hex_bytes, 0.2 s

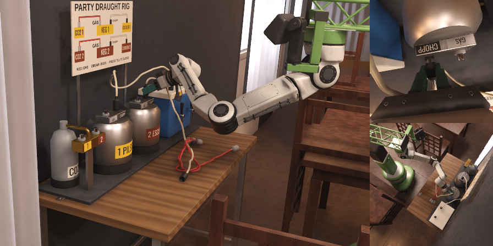R -137 430 1848, -77 51 37, -43 0 -90, 24. Camera 696, 2 29 96, 100 -6 0

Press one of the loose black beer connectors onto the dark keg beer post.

838800819800800800FFF
